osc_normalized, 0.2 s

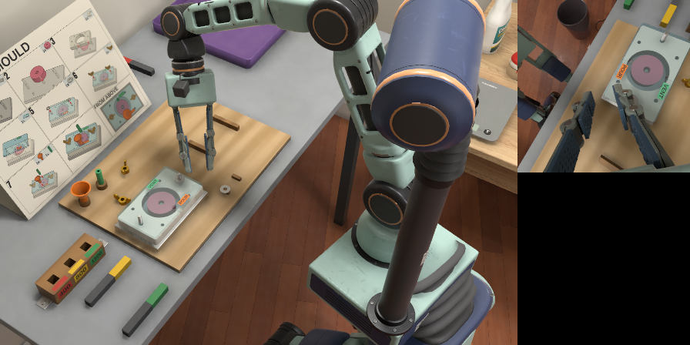R 396 182 112, -41 29 -86, 57 82 1, 32. Base. Camera -338 754 1124, 46 -47 -75, -71 -71 1

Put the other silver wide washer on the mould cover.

[-0.097, -0.089, -0.022, -0.142, -0.267, 0.267, 0.54, 0.000, 0.000, 0.000]
